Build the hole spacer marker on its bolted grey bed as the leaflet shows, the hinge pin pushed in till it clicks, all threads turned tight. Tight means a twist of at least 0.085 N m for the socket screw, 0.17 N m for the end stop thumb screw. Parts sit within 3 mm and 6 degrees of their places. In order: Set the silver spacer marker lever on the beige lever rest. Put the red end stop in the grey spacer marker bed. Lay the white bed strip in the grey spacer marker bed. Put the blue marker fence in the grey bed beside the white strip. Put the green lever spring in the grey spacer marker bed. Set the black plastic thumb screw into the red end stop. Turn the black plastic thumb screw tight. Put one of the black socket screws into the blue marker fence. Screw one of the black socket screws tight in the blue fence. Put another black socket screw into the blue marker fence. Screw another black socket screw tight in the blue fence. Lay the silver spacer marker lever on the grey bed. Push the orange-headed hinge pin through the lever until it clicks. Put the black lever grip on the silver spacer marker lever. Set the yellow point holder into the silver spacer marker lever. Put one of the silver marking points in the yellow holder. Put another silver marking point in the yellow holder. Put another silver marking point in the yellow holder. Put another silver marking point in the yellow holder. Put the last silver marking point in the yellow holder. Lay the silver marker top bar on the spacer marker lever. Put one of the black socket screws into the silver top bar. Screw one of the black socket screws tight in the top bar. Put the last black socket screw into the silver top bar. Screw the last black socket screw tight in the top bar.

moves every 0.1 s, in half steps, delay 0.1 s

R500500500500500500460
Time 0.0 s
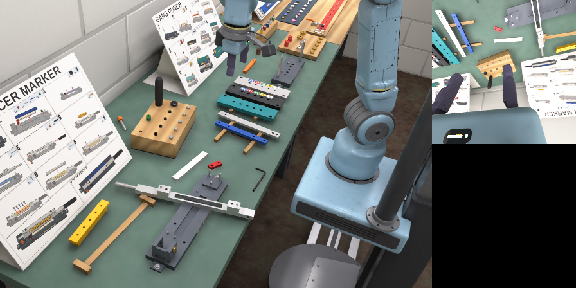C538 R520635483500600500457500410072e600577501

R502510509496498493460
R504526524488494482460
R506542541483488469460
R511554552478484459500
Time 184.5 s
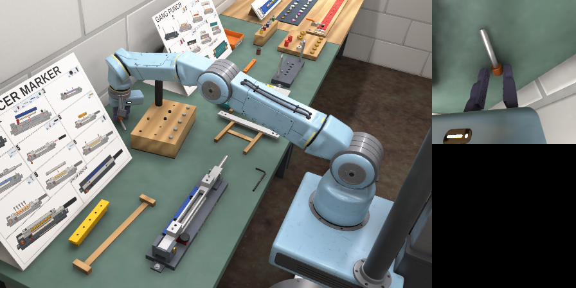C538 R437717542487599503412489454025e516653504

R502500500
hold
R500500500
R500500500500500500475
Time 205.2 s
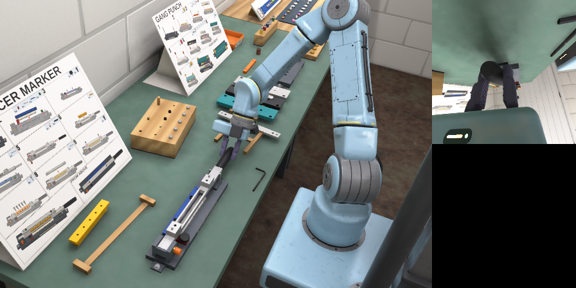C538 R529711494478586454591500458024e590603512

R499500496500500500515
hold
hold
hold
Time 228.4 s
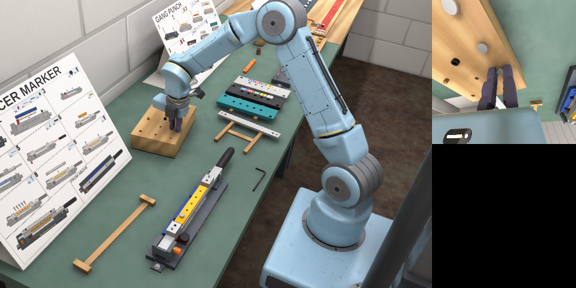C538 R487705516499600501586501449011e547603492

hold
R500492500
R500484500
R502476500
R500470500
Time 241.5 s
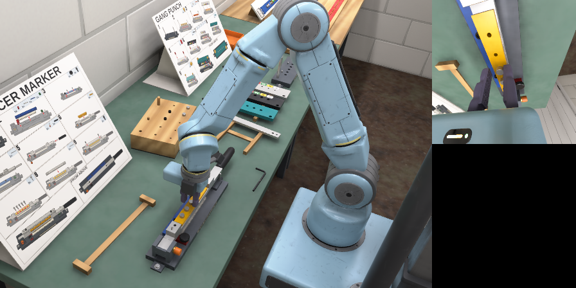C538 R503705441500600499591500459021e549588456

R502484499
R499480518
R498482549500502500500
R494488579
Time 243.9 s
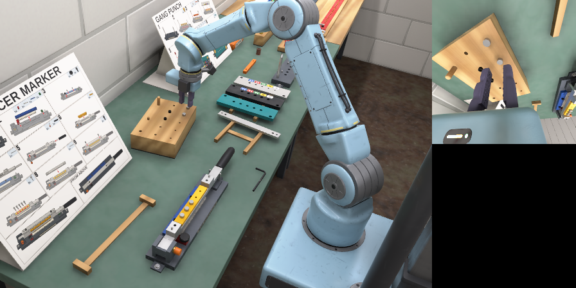C538 R495696538499600500586501449021e555604500

R495512495
R492524492
R492530492
R495528495
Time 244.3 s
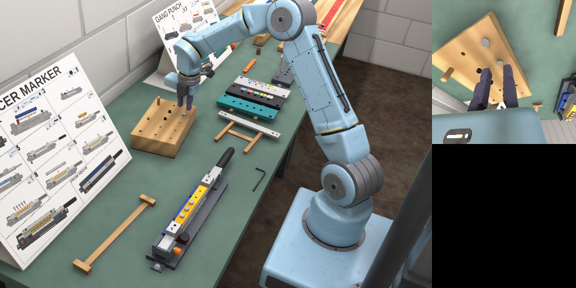C538 R494699537499600500586501449021e554604500

R499526498
R498524500
R498514501
R498506501
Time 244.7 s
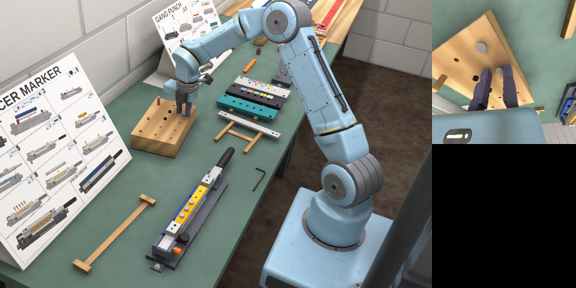C538 R493704537499600500586501449021e552607502

hold
R500502500
hold
hold
R500500500500500500479
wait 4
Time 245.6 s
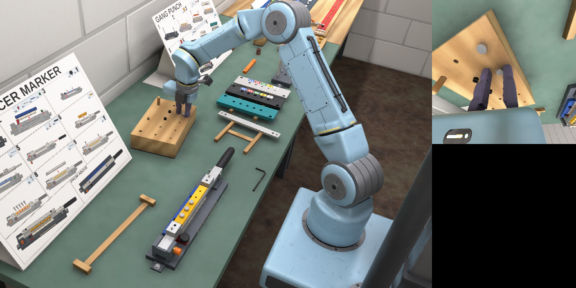C538 R493705537499600501586501449021e552607502

hold
hold
hold
hold
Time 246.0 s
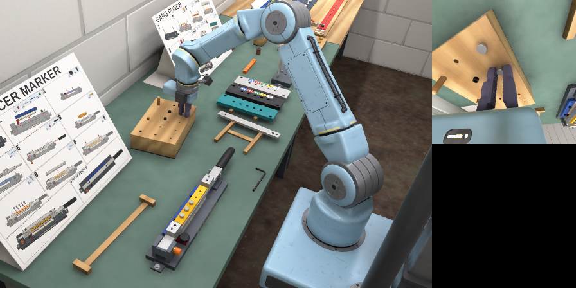C538 R493705537499600501586501449011e552607502

hold
R500500500
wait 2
R500494500
R500486500
R500474500
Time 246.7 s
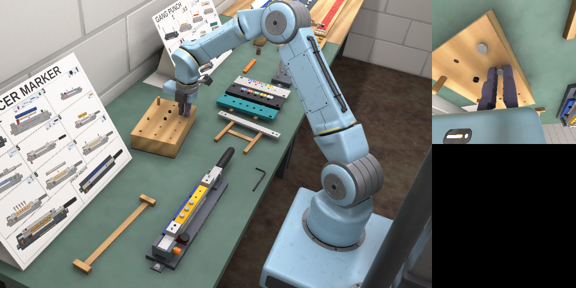C538 R493705537499600500586501449011e552607502

R500468500
R500462500
R501462494
R505468466500498500500
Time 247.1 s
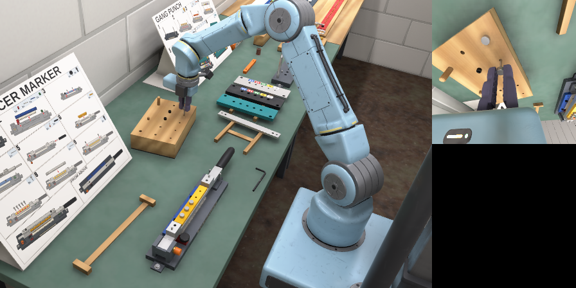C538 R493698537499600501586501449011e553605500

R509474434
R510480404500496500500
R514484390498496500500
R515490386499496498500
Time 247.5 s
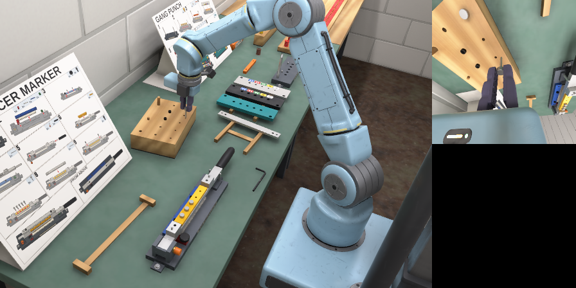C538 R495692524499600501587501451011e557597492

R514492384500496498500
R513496386500496500500
R514498384498496500500
R515500386498496500500
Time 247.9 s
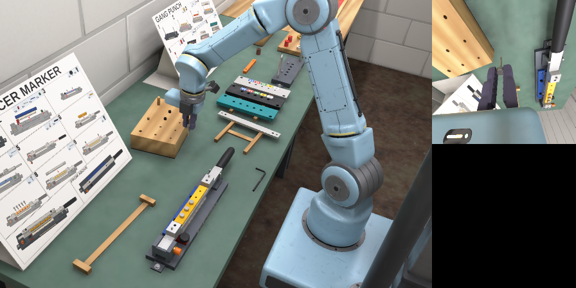C538 R498690498499600501589501454011e560589478

R514502384500496500500
R513504386500496500500
R514506384500496500500
R514510388500496500500
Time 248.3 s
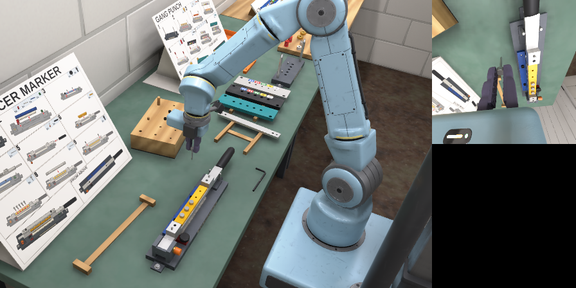C538 R502691473499600500590501456011e562584467

R513514392
R509518418498498500500
R507516442
R504510470
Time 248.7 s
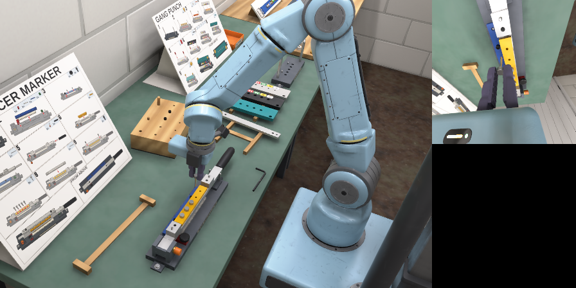C538 R505694451499600500591501458011e560583458

hold
R500500500
hold
R500502500
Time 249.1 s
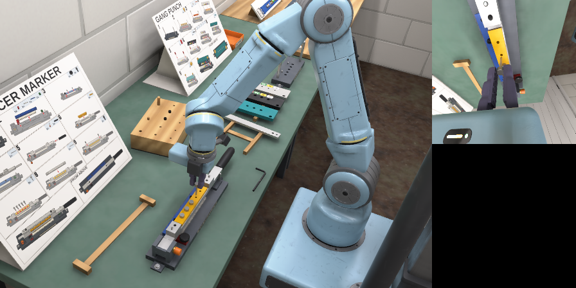C538 R505695447500600500591500458011e559583457

R500508502
R500516502
R500526500
R500534500
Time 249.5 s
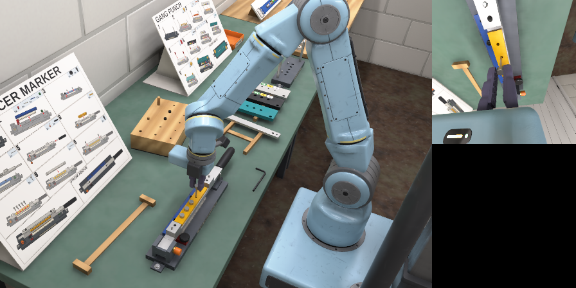C538 R505697447500600500591500459011e558584457

R500536500
R500534500
R500520500
R502508500
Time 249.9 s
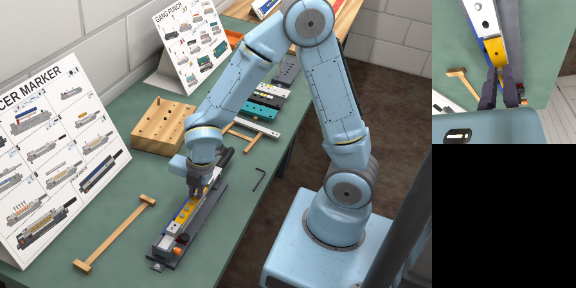C538 R505705447500600500591500459011e552587458

hold
hold
R500500500500500500510
hold
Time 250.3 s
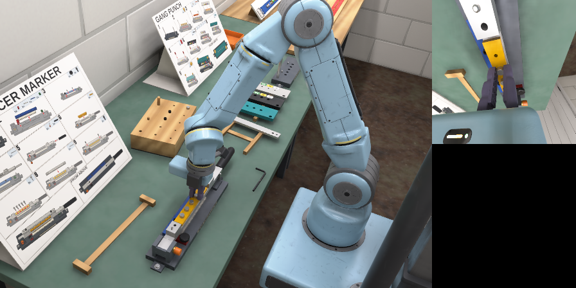C538 R505705447500600500591500458011e551587458

hold
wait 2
R502498499
R502494499
R502488499
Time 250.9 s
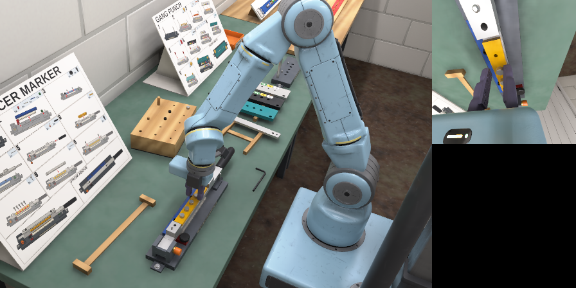C538 R505705447499600500591500458021e551587458

R500482506
R499482535
R495484567500502500500
R492484593e521502547
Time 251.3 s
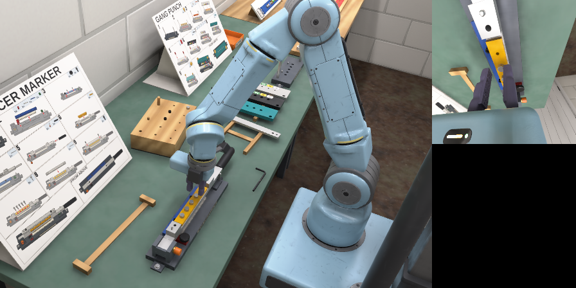C538 R506702450499600500591500458021e555585459

R491484605500502500500
R494486612500504500500
R492488612500504500500
R493488614500504500500
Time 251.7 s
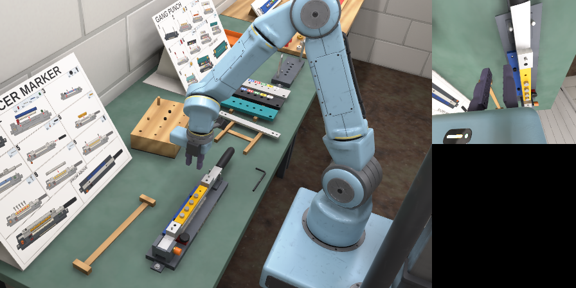C538 R504698472499600500590500456021e559586470

R494490612
R491490613500504500500
R491492613
R492494612502502500500
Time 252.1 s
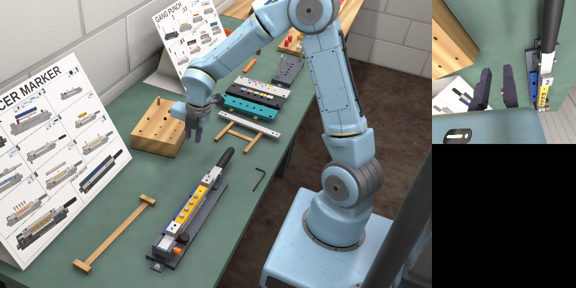C538 R502696497499600499589500454021e561590481

R493496614502504500500
R491498613
R492498610500504500500
R492502610
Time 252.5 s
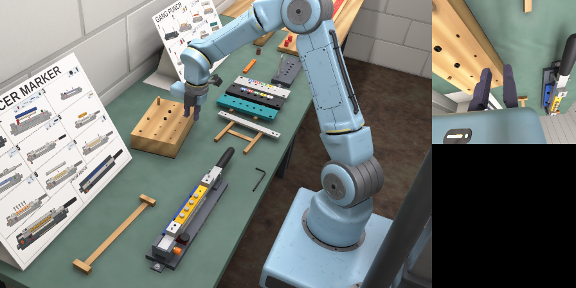C538 R500695522499600500588500452021e560596492

R493504608500504500500
R494506585
R496504563502502500500
R498504532
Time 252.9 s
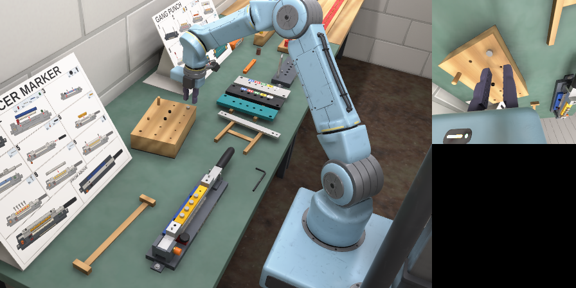C538 R498695544500600499586500450021e558605504

hold
hold
hold
R495510495
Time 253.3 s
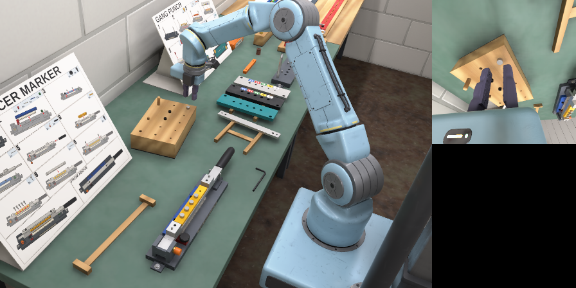C538 R498696548500600500586500449021e557607505

R492522492
R492530492
R495530495
R497526497
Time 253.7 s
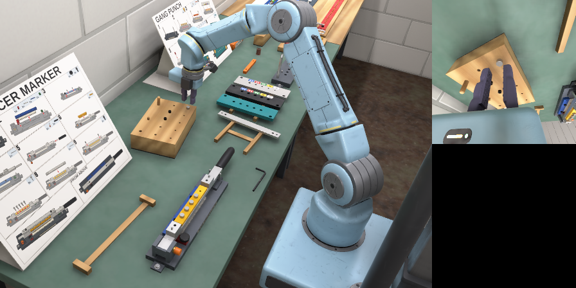C538 R497700547500600500586500449021e556609506

R498524500
R498516501
R498508501
hold
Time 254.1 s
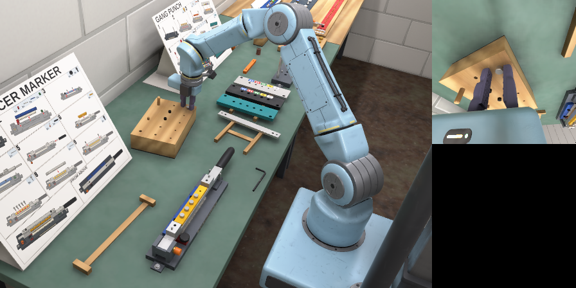C538 R496705547500600500586500449021e554611507

hold
hold
R500500500500500500479
hold
hold
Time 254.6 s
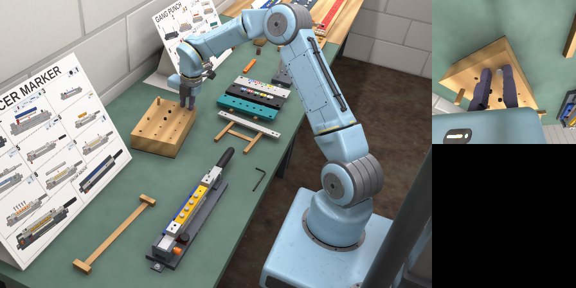C538 R496705547499600500586501449019e554611508

hold
hold
hold
hold
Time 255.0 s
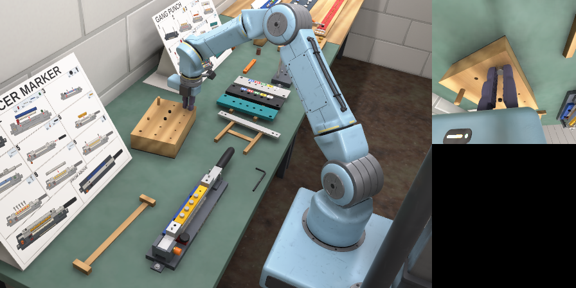C538 R496705547499600500586501449011e554611508

hold
R500492500
R500484500
R500476500
R500470500
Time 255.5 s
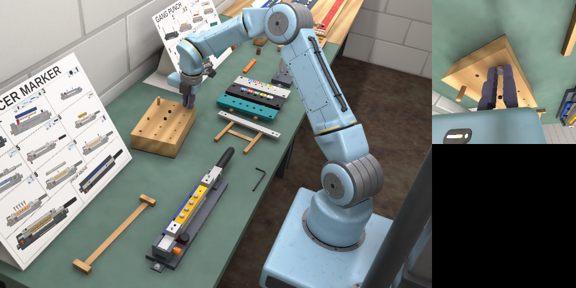C538 R496703547499600500586501449011e554610507

R500464500
R501460494
R504466470500498500500
R508474438
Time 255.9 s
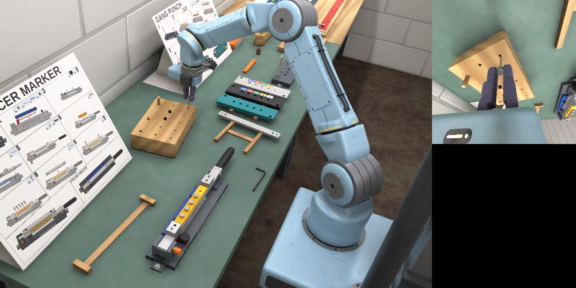C538 R496695546499600500586501449011e556607505

R508478411500496500500
R511482400
R513486394498496500500
R513490394
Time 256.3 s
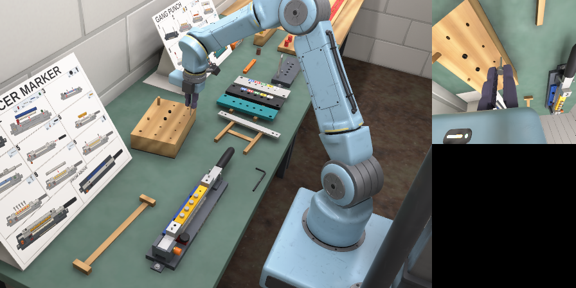C538 R499690526499600500587501451011e560597494

R512492391500496498500
R512492391
R512494391500496500500
R513498394498496500500
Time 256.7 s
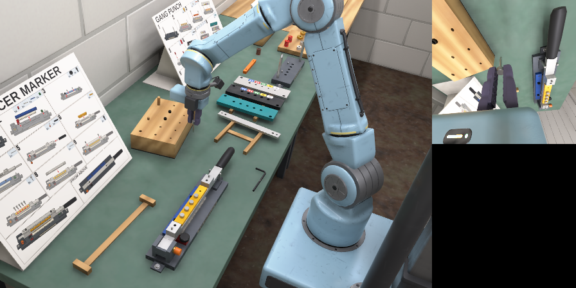C538 R501689502500600501589501454011e563589481

R513500392498496500500
R511502393500496500500
R511506393500496500500
R512510396
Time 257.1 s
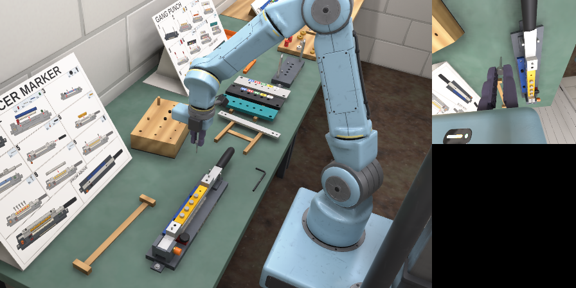C538 R504689479500600500590501457011e565584470

R512516398498498500500
R510518405
R507522423500498500500
R507522450
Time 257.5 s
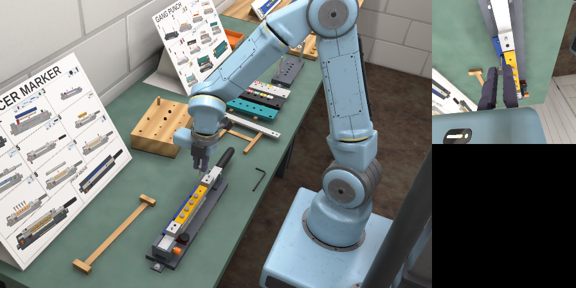C538 R507692457500600500591500458011e564582462

R504514476
hold
R500500500
hold
R500502500
R500508500
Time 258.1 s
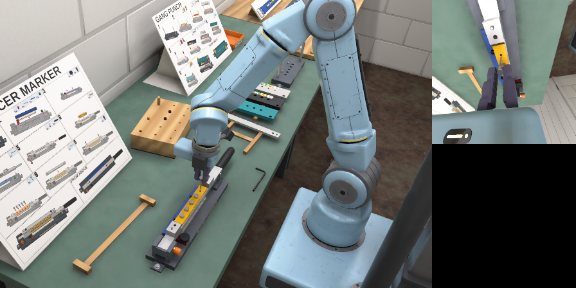C538 R508695452500600500591500458011e562583460

R500516500498500500500
R500526500
R500532500
R498536500
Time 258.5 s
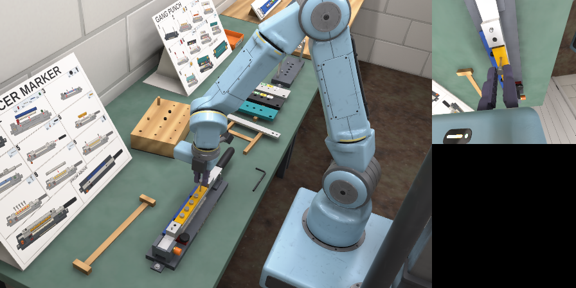C538 R508698453500600499591500458011e559584461

R500534500
R500520500
hold
hold
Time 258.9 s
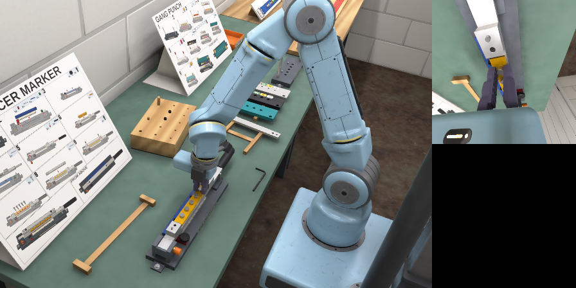C538 R508705452500600499591499458011e553587462

R500500500500500500522
hold
hold
hold
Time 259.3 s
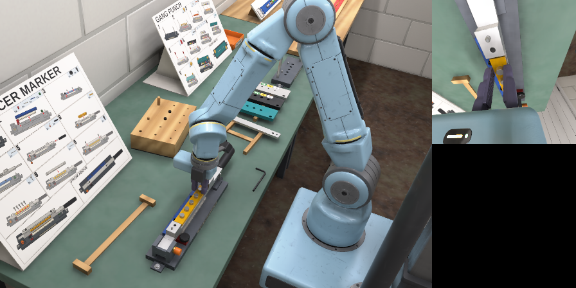C538 R508705452500600499591500458022e553587462

hold
R502498499
R502494499
R502488499
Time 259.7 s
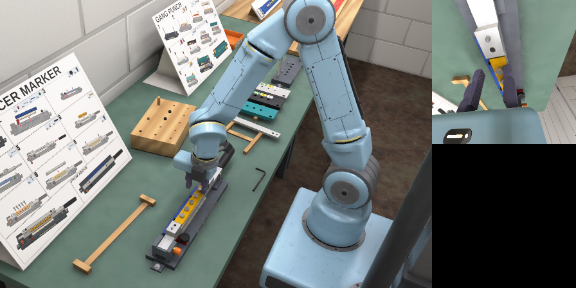C538 R508705452500600499591500458033e554587462

R503482503500502500500
R516478525500514500500
R533478550500528500500
R547484574500542500500
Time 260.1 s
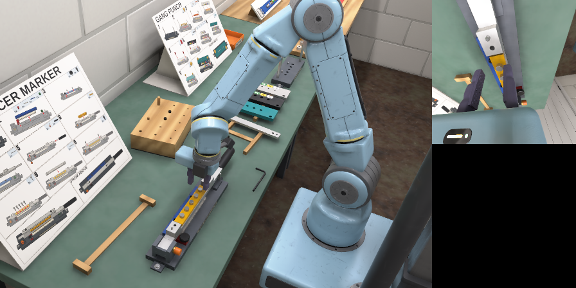C538 R509701454500600499589500455033e558585462

R555488584500552500500
R558494587500554500500
R559498590500554500500
R558502589500554498500
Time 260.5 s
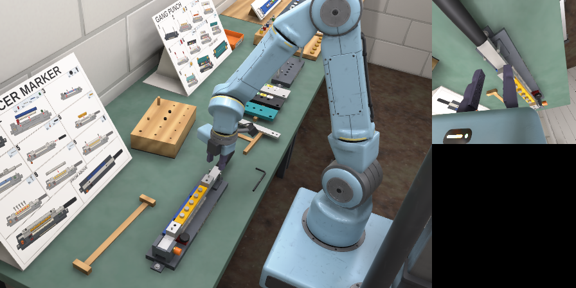C538 R522698474499600499564500423033e570581465

R559504592500556498500
R558504587502554500500
R559506590502554500500
R558508587500554498500
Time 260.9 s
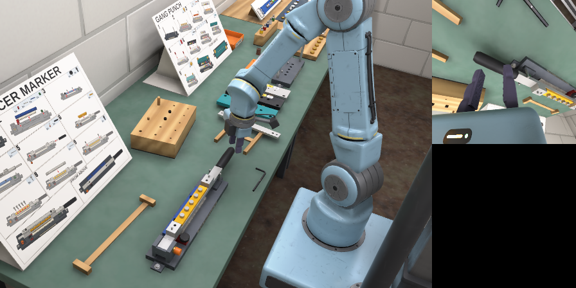C538 R533699492499600499531500405033e574581468

R558510589500554498500
R556512587500554500500
R558514589500554500500
R556514587500552498500
